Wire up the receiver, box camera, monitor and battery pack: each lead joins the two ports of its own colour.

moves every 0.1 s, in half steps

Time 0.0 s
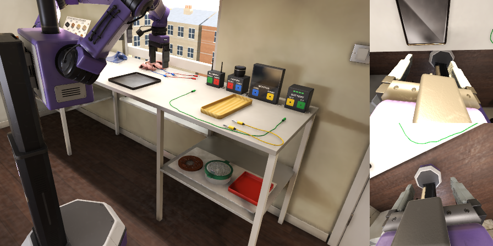C527 R471576545500600500562500422094e461504463 L414567639500600500562500422094e333514617

hold
R500494500 L500494500
R500480500e500482500 L500480500e500482500
R500462500e500464500 L500462500e500464500
R500446500e500448500 L500446500e500448500
R500444498e500444500 L498444498e500444500
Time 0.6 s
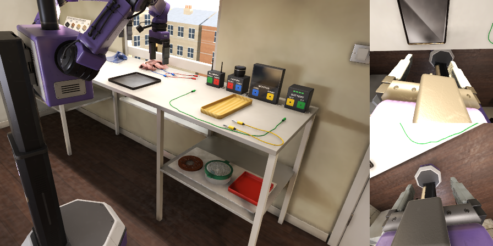C527 R471570545500600500562500422094e461500463 L415562639500600500562500422094e333510617

R500450498e500446500 L500452498e500448500
R500468500e502464500 L500468500e500464502
hold
hold
hold
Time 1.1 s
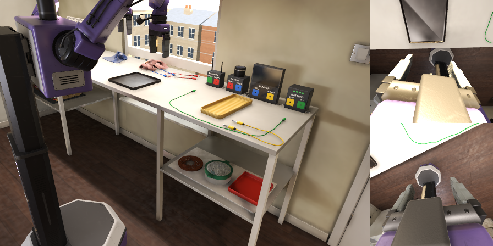C527 R471564545500600500562500422094e461493463 L414556639500600500562500422094e333503617

hold
hold
B502500500
B510500500
B525500500
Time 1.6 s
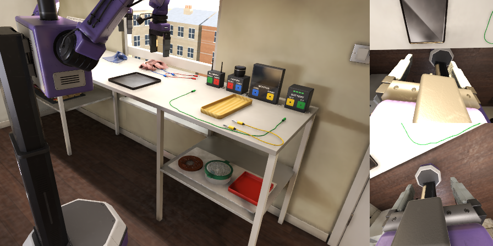C527 R472563546500600500562500422094e462493464 L416555640500600500562500422094e335503618

B539500500
B550500500
L511508508 B556500500
B558500500
B554500501
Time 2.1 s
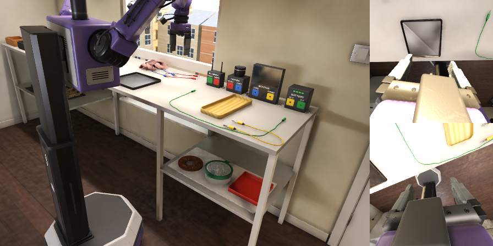C527 R496564565500600500562500422094e483493481 L439556659500600500562500422094e355503635

B545500501
B533500500
B518500500
B505500498
B499500491
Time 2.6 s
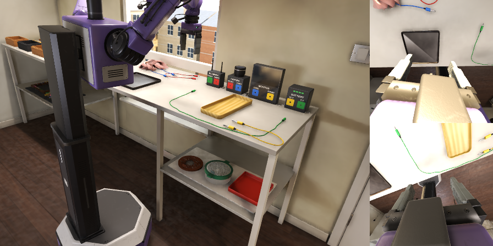C527 R505564572500600500562500422094e495493490 L449556666500600500562500422094e367503644

B499500481
B500500471
R508504501 L508502501 B500500462
B500500453
R501500496 L504500497 B500500446
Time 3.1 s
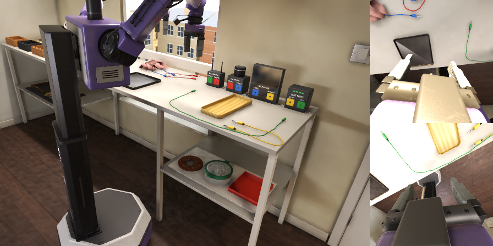C527 R510564557500600500551500414094e489493479 L467556658500600500551500414094e381503647

B500500439
B500500433
L502498498 B500500428
B500500424
B500500421
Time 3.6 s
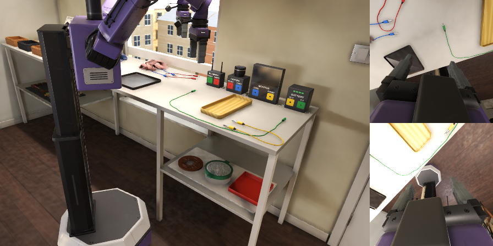C527 R513564525500600500526500404094e473493456 L498556634500600500526500404094e412503646

R500500498 B500500420
B500500419
B500500420
B500500422
B500500425
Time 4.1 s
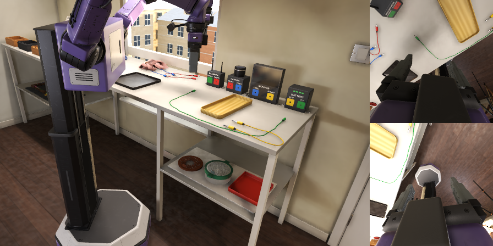C527 R507564490500600500497500400094e448493436 L525556598500600500497500400094e446503636

B500500430
B500500436
B500500442
L498500502 B500500449
B500500457
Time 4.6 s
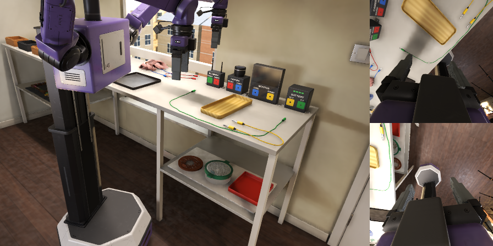C527 R495564466500600500474500403094e425493427 L537556568500600500475500403094e470503621

R501500504 B500500466
B500500476
L499500504 B500500486
B500500494
hold
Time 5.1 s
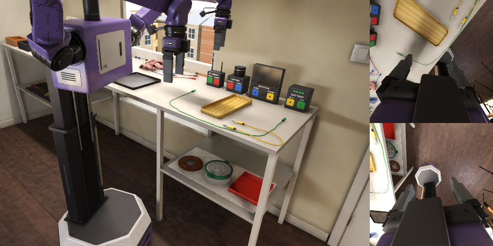C527 R491564460500600500468500405094e417493425 L539556559500600500468500405094e477503615

hold
hold
R500500500 L500500500
hold
hold
hold
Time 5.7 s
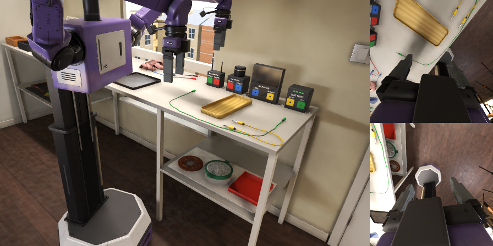C527 R491564461500600500468500405094e417493425 L539556559500600500468500405094e477503615

Le514524512
L500500498e526546523
Le532562528
Le534564523
R500500500 L500500502e531564520
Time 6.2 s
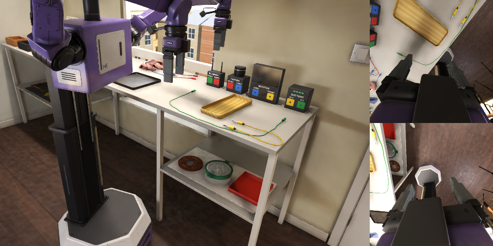C527 R491564461500600500468500405094e417493425 L539556559500600500468500405094e481511619

Le530562514
Le528560510
Le525558506
Le525558502
Le524556499
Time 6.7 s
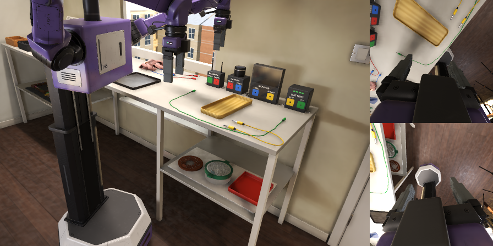C527 R491564461500600500468500405094e417493425 L539556559500600500468500405094e487524621

Le524556497
Le520546495
hold
hold
hold
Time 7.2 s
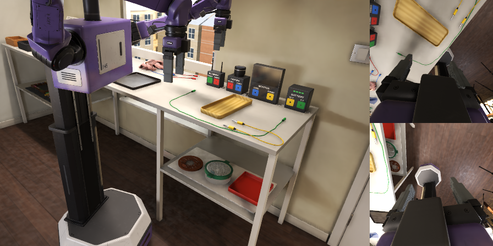C527 R491564461500600500468500405094e417493425 L539556559500600500468500405094e491532621

hold
L502500514500502500460
L506500529500504498460
L513500561497508496460
L517500588497512494472
L523500616497516492500e460534558
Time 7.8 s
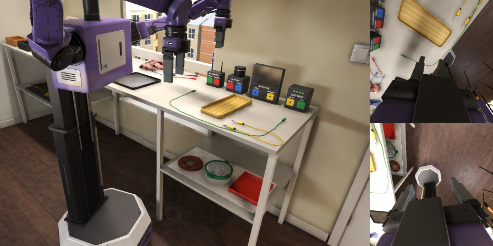C527 R491564460500600500468500405094e417493425 L541556567502600499465500406030e488533625

L526502634497520490500
L525504642497520490500
L519506645497520490500
L509512644497520490500
L501518643497520490500
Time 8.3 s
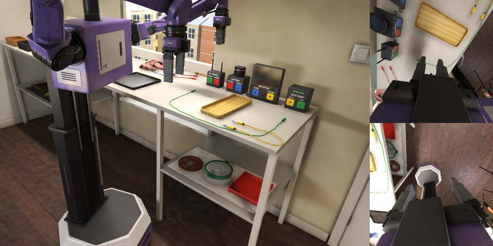C527 R491564461500600500468500405094e417493425 L545557596508600495452499412030e477540638

L490526643497520492500
L482530642495520493500
L476536639495520493500
L473538637495518491500
L467540634495518493500
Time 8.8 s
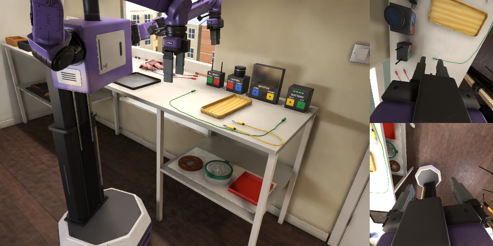C527 R491564461500600500468500405094e417493425 L542563625513599489440499420030e461545648

L460544631495518493500
L449552625495518493500e417512526
L443556620495518493500e415512525
L436560616495518493500e418512518
L434562615495518493500
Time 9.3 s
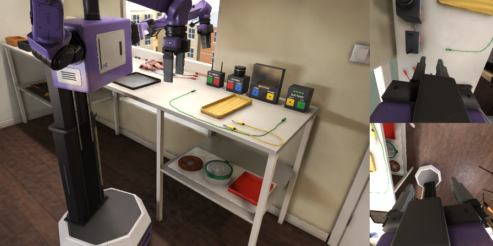C527 R491564461500600500468500405094e417492425 L532574651516597483430499429030e444548653

L432562613495518495500
L429564611495516495500
L424568604495516495500
L419572599495516495500
L414576589495516495500
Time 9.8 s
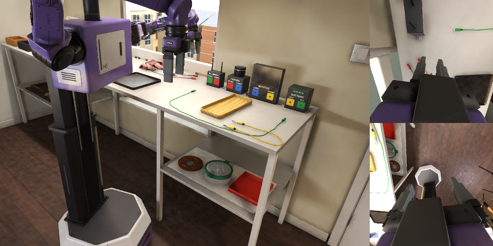C527 R491564461500600500468500405094e417493425 L517588674518596477422500438030e432553654

L409580584495516495500
L406582578493516495500
L404582577493514497500
L404582577493514497500e481534493
L406580578495514497500e493534493
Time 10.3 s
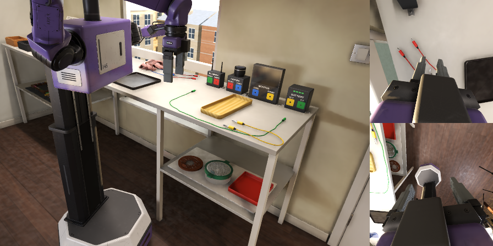C527 R491564461500600500468500405094e417493425 L498605691518594470415500447030e424559653

L416574575495512497500
L428566573498510498500
L446552562
L465538552500504500500
L481526535
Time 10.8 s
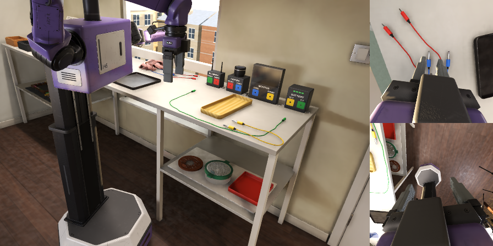C527 R491564461500600500468500405094e417493425 L484618706518592466412500453030e430563653

L491516523
hold
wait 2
L500500500
hold
hold
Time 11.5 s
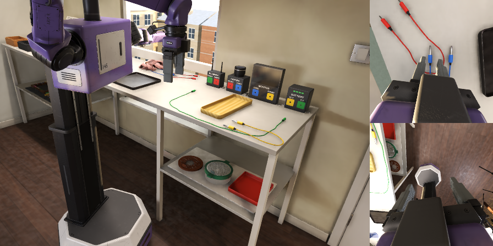C527 R491564461500600500468500405094e417493425 L482620709517593467412500453030e434562653

L500506500
L500516500
L500530500
L500542502500502498500
L502550502
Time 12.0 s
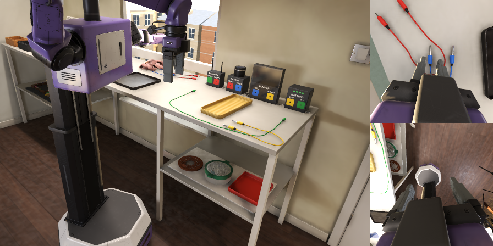C527 R491564461500600500468500405094e417493425 L482625709518593467412500453030e435563653

L500550502
L500540500
L500528500
L500518500
L500512500
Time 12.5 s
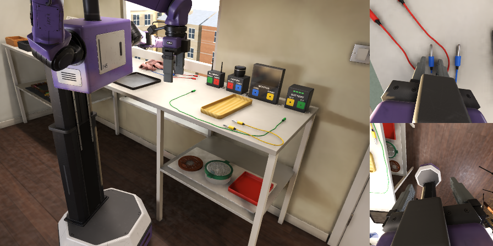C527 R491564461500600500468500405094e417493425 L483633709518592466411500454030e440566652

hold
hold
hold
hold
L500502500500500500470
hold
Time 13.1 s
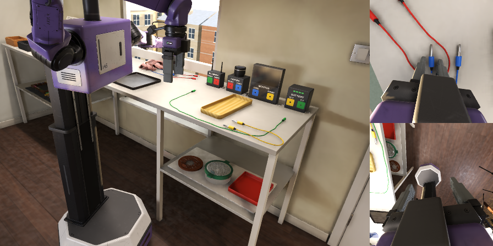C527 R491564461500600500468500405094e417493425 L482633709518593466411500454022e441566652

hold
hold
hold
hold
L500492500500496500500
L502480500500494500500
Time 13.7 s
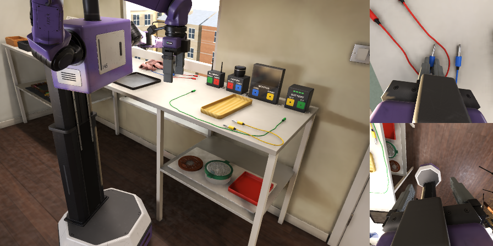C527 R491564461500600500468500405094e417493425 L483633709518593467412500453013e440566652

L501458496500488500500
L504440487500482500500e432494504
L507430465500474500500
L511428440500466500500
L515436407500462500500
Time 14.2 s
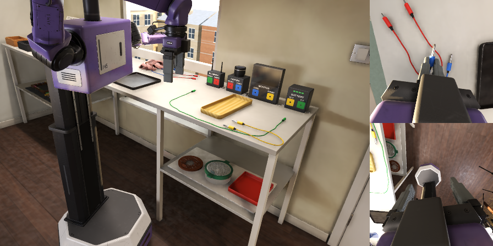C527 R491564461500600500468500405094e417493425 L484621703523593471421500439013e424565652

L519446380498458498500e372500470
L522456361498456498500e384500464
L525462353498456498500e399496462
L527466351498456498500e416488466
L529468352496456499500e431480470
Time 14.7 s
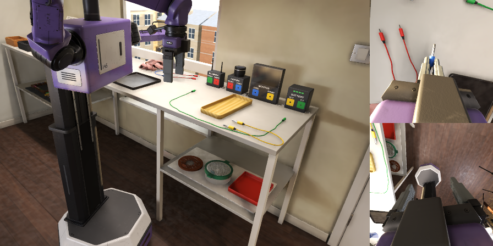C527 R491564461500600500468500405094e417493425 L489612675531593481444502417013e400564645

L540472359496454499500e455478480
L554476369496450499500e483476494
L575484380498448500500e516474514
L595492391498444500500e547470532
L609496399498442500500e583466544
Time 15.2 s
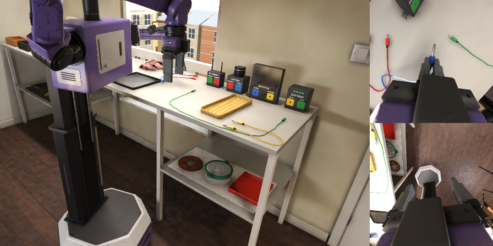C527 R491564461500600500468500405094e417493425 L503608650536593492478501402013e398558645

L613500405498440498500e608462547
L616500406500440498500e626464544
L618500408500440498500e651474535
L621504412500440498500
L621508418500440498500
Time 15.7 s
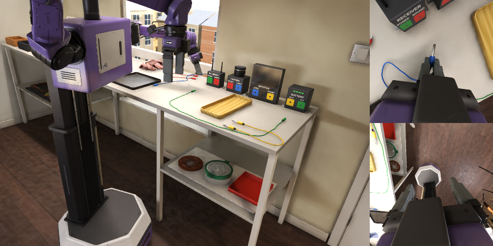C527 R491564461500600500468500405094e417492425 L527609631536593508521500402013e425551654

L625518425500440498500
L628524433502440498500
L631532439502442500500
L629536443502442500500e670502431
L626538449500446498500e656508419
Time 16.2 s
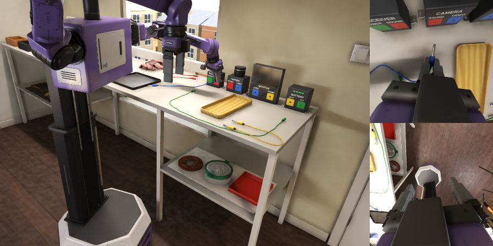C527 R491564461500600500468500405094e417492425 L554615617529593522559501419013e462549648

L619540454500450498500e637514411
L603540471500460498500
L583542486500470498500
L559538505502482498500
L539530517502490498500
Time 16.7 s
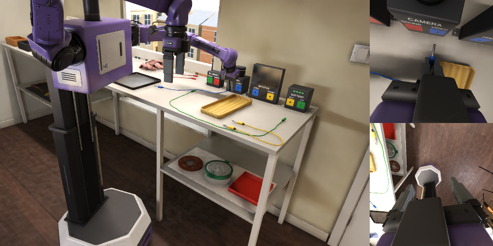C527 R491564461500600500468500405094e417493425 L572624612524593528577500436013e484552632

L523518519
L512508514
L505502509
hold
hold
hold
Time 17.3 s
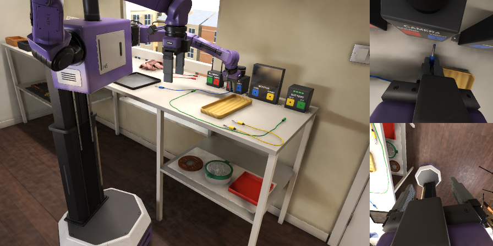C527 R491564461500600500468500405094e417493425 L574625615524593529577500437013e486553630

hold
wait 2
L505500505
L509498509
L512500514498500500500
L514498516
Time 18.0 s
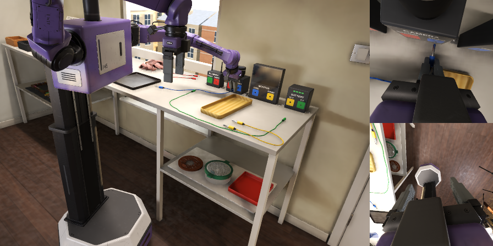C527 R491564461500600500468500405094e417493425 L576625616524593529577500437013e487553629

L514500516
L512498512
hold
hold
hold
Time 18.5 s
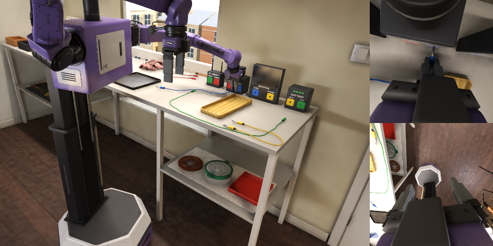C527 R491564461500600500468500405094e417493425 L578625618524593528577500437013e487553628

L500500500
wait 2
L503500504
L505500509
L510500515
L515500518
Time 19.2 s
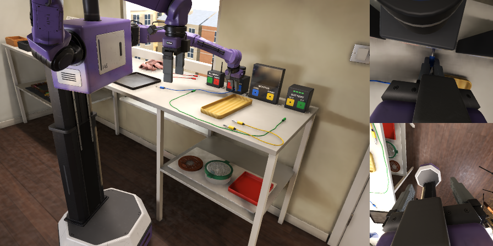C527 R491564461500600500468500405094e417493425 L578625619523593528577499437013e488553628

L517500522
L520500525502500500500
L520500525504500499500
L525500531506500497500
L525502531505500495500
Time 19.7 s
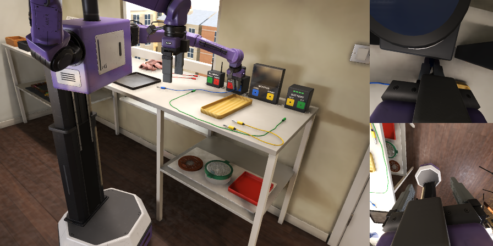C527 R491564460500600500468500405094e417493425 L581625623523593528577501437013e490553625

L522502525505500495500
L518502524
hold
hold
hold
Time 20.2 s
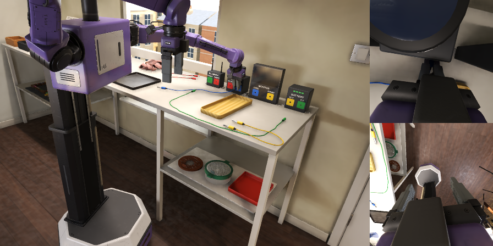C527 R490564460500600500468500405094e417493425 L581625623522593528577501436013e490554624

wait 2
L515502518
L512502514
L507502509501500496500
L503500504
L498500500500500498500e495504509
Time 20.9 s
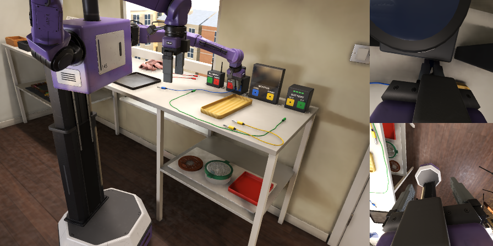C527 R491564460500600500468500405094e417493425 L581625623523593528577500436013e490553625

L498500498
L495500497
hold
R498500498 L497500496
hold
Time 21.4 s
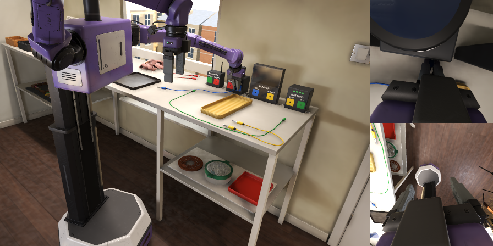C527 R491564461500600500468500405094e417493425 L581625623524593529577500436013e489554626

hold
hold
L500498498500500500500
hold
hold
hold
L500498500
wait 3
L500500498500500500518
